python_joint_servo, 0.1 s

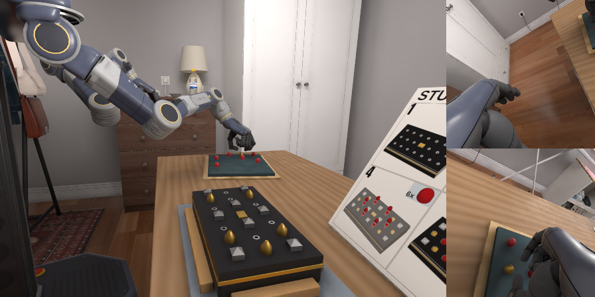R joints 3 55 -41 53 -4 -89 75, 666 -172 35, 0 0 -100, 66 -75 0, 12, tips 17 28 106, 17 66 108, 7 44 74, -10 40 66, -22 39 59. L joints -59 59 65 135 -45 -108 -47, 402 175 194, 0 -1 -100, -100 0 0, 96, tips 15 12 123, 21 -106 124, 4 -106 125, -13 -107 122, -28 -104 102. Torso joints 453. Base. Camera 108 -942 248, 51 83 -21, 85 -52 0
right.servo_j([0.056, 0.954, -0.713, 0.930, -0.078, -1.555, 1.311])
right.gripper.move(0.012)
right.move_thumb(0.017, 0.028, 0.106)
right.move_index(0.017, 0.066, 0.108)
right.move_middle(0.007, 0.044, 0.074)
right.move_ring(-0.010, 0.040, 0.066)
right.move_little(-0.022, 0.039, 0.059)
left.servo_j([-1.024, 1.023, 1.126, 2.351, -0.782, -1.889, -0.823])
left.gripper.move(0.096)
left.move_thumb(0.015, 0.012, 0.123)
left.move_index(0.021, -0.106, 0.124)
left.move_middle(0.004, -0.106, 0.125)
left.move_ring(-0.013, -0.107, 0.122)
left.move_little(-0.028, -0.104, 0.102)
torso.move(0.453)
base.move(0.000, 0.000, 0.000)

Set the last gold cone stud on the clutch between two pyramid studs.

right.servo_j([0.037, 0.965, -0.709, 0.896, -0.077, -1.537, 1.323])
right.move_middle(0.007, 0.044, 0.073)
right.move_little(-0.021, 0.039, 0.059)
left.servo_j([-1.025, 1.022, 1.126, 2.351, -0.782, -1.889, -0.822])
